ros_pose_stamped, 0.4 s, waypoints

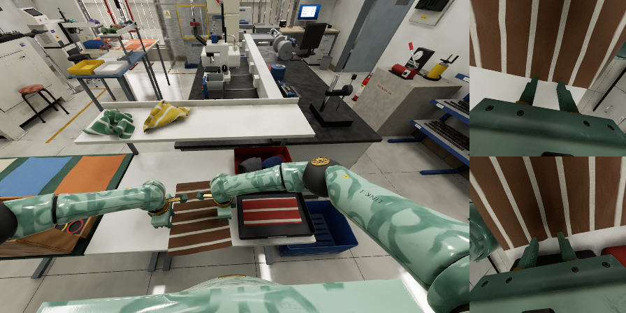R 378 24 37, -1 1 -100, 100 6 -1, 38. L 363 246 35, 0 0 -100, -100 -6 0, 38. Base. Head -3 48. Camera 112 -4 688, 67 -3 -74, -5 -100 0
right_pose: {position: {x: 0.3775, y: 0.0245, z: 0.0365}, orientation: {x: -0.685, y: -0.729, z: -0.001, w: 0.007}}
right_gripper: {position: 0.0379}
left_pose: {position: {x: 0.3627, y: 0.2462, z: 0.0354}, orientation: {x: 0.730, y: -0.684, z: -0.001, w: 0.001}}
left_gripper: {position: 0.0379}
base: {forward: 0.0000, left: 0.0000, turn_left: 0.000}
head: {pan: -0.051, tilt: 0.836}

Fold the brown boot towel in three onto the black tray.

right_pose: {position: {x: 0.3780, y: 0.0240, z: 0.0356}, orientation: {x: -0.669, y: -0.743, z: -0.001, w: 0.008}}
right_gripper: {position: 0.0599}
left_pose: {position: {x: 0.3544, y: 0.2429, z: 0.0334}, orientation: {x: 0.745, y: -0.667, z: -0.001, w: 0.001}}
left_gripper: {position: 0.0599}
base: {forward: 0.0000, left: -0.0002, turn_left: 0.000}
head: {pan: -0.054, tilt: 0.838}
